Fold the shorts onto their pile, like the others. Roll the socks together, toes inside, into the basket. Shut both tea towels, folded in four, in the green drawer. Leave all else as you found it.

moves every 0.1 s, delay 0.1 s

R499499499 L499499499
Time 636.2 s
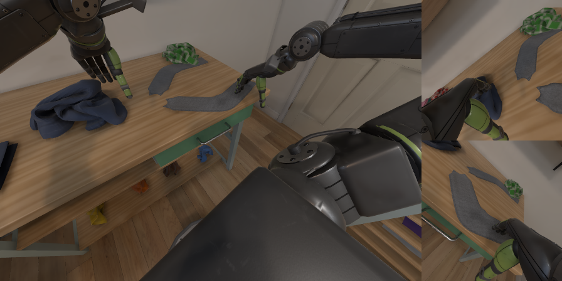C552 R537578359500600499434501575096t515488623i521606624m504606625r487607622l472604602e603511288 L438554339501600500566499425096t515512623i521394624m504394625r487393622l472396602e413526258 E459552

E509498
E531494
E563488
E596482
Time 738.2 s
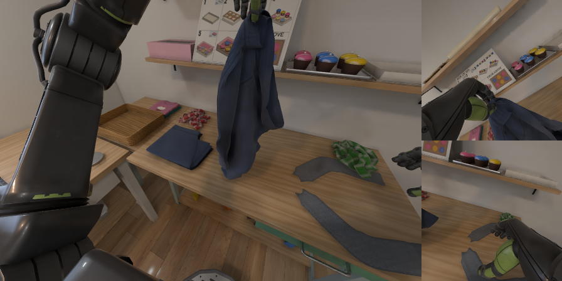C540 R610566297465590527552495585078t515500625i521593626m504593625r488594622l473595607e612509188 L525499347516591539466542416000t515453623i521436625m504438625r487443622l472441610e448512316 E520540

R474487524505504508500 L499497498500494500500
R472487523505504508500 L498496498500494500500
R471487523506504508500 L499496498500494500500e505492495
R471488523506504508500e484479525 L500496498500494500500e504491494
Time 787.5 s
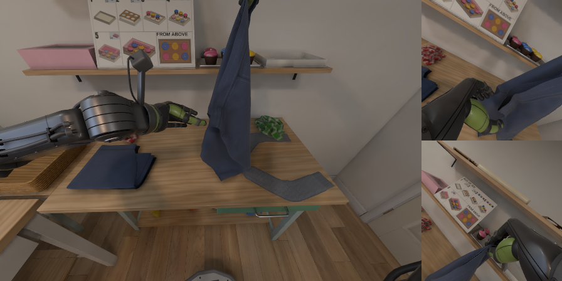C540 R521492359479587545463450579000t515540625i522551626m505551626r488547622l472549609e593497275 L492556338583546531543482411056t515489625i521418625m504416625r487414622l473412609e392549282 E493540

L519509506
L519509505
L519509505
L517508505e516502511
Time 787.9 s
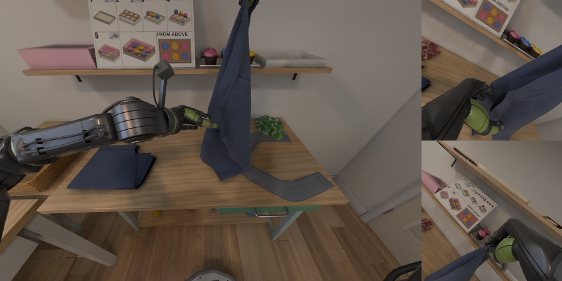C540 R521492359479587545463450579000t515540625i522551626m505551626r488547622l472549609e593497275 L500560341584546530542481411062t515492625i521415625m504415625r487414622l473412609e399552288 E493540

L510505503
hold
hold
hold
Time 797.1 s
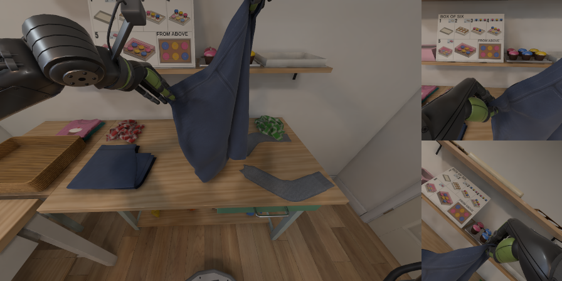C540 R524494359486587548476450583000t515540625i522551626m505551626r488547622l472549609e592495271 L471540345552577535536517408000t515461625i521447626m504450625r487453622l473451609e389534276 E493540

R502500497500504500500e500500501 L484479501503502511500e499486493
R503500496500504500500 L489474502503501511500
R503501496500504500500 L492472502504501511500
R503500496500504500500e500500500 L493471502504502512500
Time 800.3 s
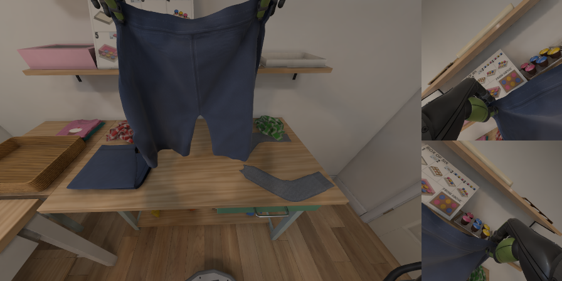C540 R528497355498587550497450587000t515540625i522551626m505551626r488547622l472549609e592494271 L452497352499587550503550413000t515461625i521447626m504450625r487453622l473451609e400511272 E493540

hold
hold
hold
hold
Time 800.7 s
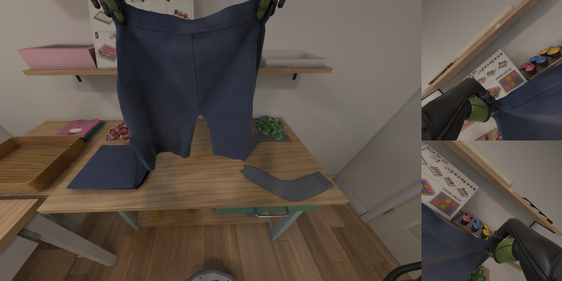C540 R528497355498587550497450587000t515540625i522551626m505551626r488547622l472549609e592494271 L452497352499587550503550413000t515461625i521447626m504450625r487453622l473451609e400511272 E493540

hold
hold
hold
hold
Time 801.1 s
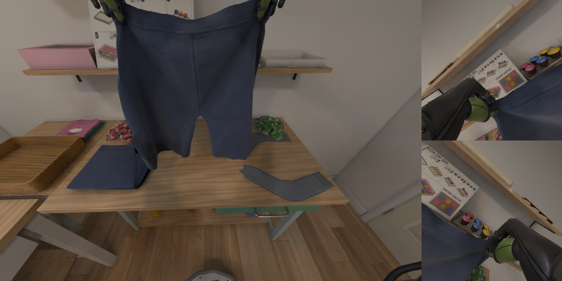C540 R528497355498587550497450587000t515540625i522551626m505551626r488547622l472549609e592494271 L452497352499587550503550413000t515461625i521447626m504450625r487453622l473451609e400511272 E493540

hold
hold
hold
hold
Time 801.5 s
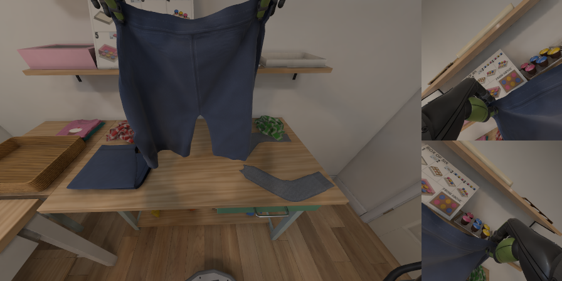C540 R528497355498587550497450587000t515540625i522551626m505551626r488547622l472549609e592494271 L452497352499587550503550413000t515461625i521447626m504450625r487453622l473451609e400511272 E493540

hold
hold
hold
hold
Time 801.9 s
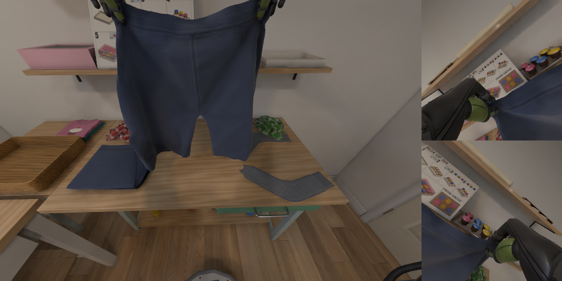C540 R528497355498587550497450587000t515540625i522551626m505551626r488547622l472549609e592494271 L452497352499587550503550413000t515461625i521447626m504450625r487453622l473451609e400511272 E493540

hold
hold
hold
hold
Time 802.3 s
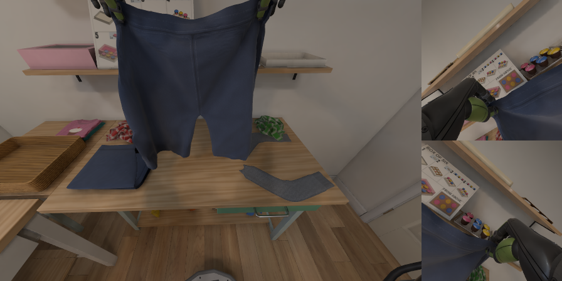C540 R528497355498587550497450587000t515540625i522551626m505551626r488547622l472549609e592494271 L452497352499587550503550413000t515461625i521447626m504450625r487453622l473451609e400511272 E493540

hold
hold
hold
hold
hold
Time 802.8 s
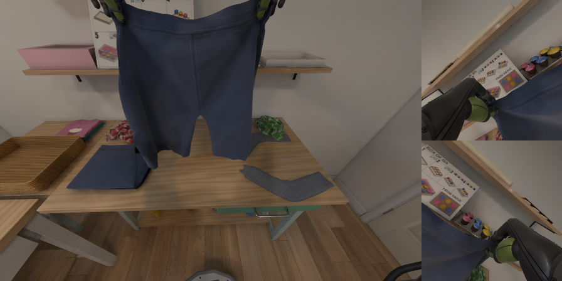C540 R528497355498587550497450587000t515540625i522551626m505551626r488547622l472549609e592494271 L452497352499587550503550413000t515461625i521447626m504450625r487453622l473451609e400511272 E493540

hold
R502498498 L498498498
R505498498 L495498498
R506499499 L494499498
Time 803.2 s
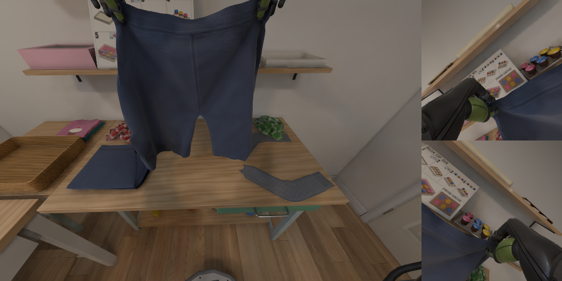C540 R528497355498587550497450587000t515540625i522551626m505551626r488547622l472549609e592494271 L451497352499587550503550413000t515461625i521447626m504450625r487453622l473451609e400511271 E493540

R506499499 L495499498e497499496
R506499499 L495499498501500501500
R505498498 L495498498
R504498498
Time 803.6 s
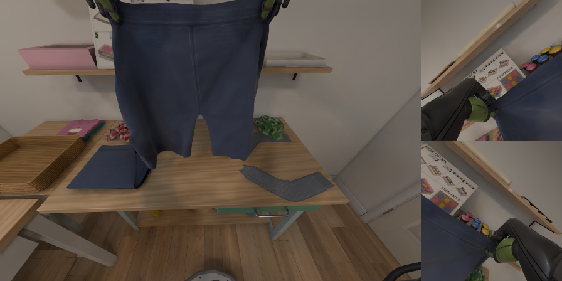C540 R531497355498587550497450587000t515540625i522551626m505551626r488547622l472549609e594495270 L449497352498586550503550414000t515461625i521447626m504450625r487453622l473451609e399511270 E493540

R502498499500501500500
hold
hold
hold
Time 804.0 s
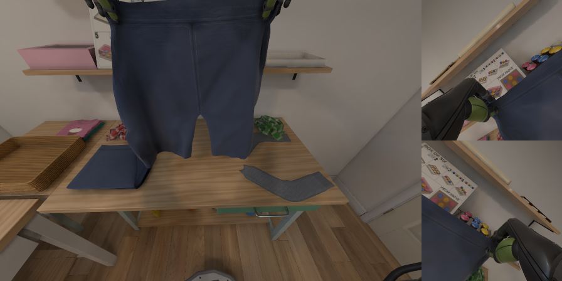C540 R531497355499587550497450587000t515540625i522551626m505551626r488547622l472549609e594495270 L449497352498586551503551414000t515461625i521447626m504450625r487453622l473451609e398511270 E493540

hold
hold
hold
hold
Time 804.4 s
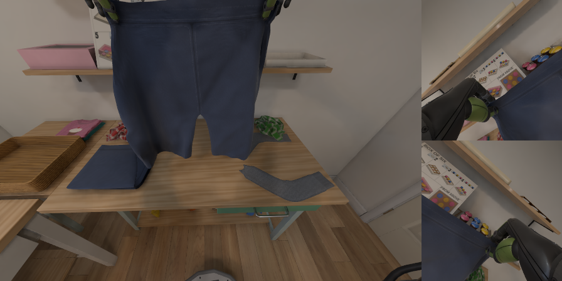C540 R531497355499587550497450587000t515540625i522551626m505551626r488547622l472549609e594495270 L449497352498586551503551414000t515461625i521447626m504450625r487453622l473451609e398511270 E493540

hold
hold
hold
hold
